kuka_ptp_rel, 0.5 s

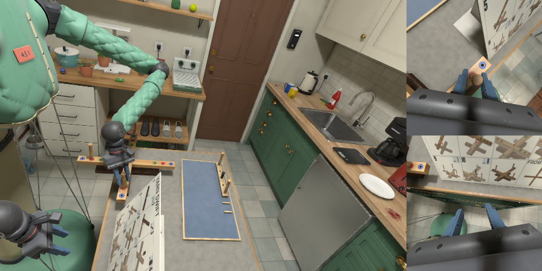R joints -49 37 22 141 -135 61 -9, 365 -416 136, 48 22 -85, 42 -91 0, 50. L joints 66 23 -107 124 -146 68 61, 477 -135 122, 26 -34 -90, -79 -61 0, 29. Torso joints 928. Camera 613 -803 872, 17 81 -57, 98 -6 21

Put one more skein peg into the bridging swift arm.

R: PTP_REL {A1 0.01, A2 -0.03, A3 -0.06, A4 -0.03, A5 -0.07, A6 -0.03, A7 -0.01}
L: PTP_REL {A1 5.03, A2 0.94, A3 3.64, A4 4.23, A5 6.69, A6 3.00, A7 0.25}
